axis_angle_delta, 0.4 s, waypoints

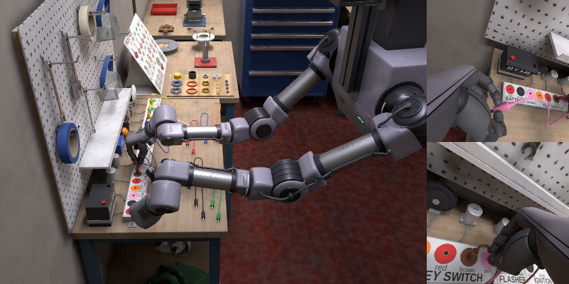R 699 -303 61, 4 -1 -100, 85 -53 4, 2, tips 15 36 124, 21 51 125, 5 55 126, -12 43 56, -28 40 51. L 674 3 119, -29 -77 -56, -86 -5 51, 1, tips 15 -34 109, 22 -55 109, 5 -45 63, -12 -43 55, -28 -41 51. Base. Camera 679 994 1000, -16 -81 -56, -98 19 0

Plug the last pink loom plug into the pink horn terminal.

right position: -0.5 0.1 -0.9; rotation: 0.20 0.98 0.09 0.2; gripper: 0.0; thumb: 0.5 3.6 -1.8; index: -0.1 -1.7 -0.9; middle: 0.0 -1.9 -1.2; ring: 0.0 -0.1 0.0; little: 0.0 -0.1 0.0
left position: -0.1 0.0 0.0; gripper: 0.0; thumb: 0.2 -0.7 -0.3; index: -0.1 0.7 -0.5; middle: 0.0 0.0 0.0; ring: 0.0 0.1 0.1; little: 0.0 0.0 0.0
base: 0.0 0.0 0.0
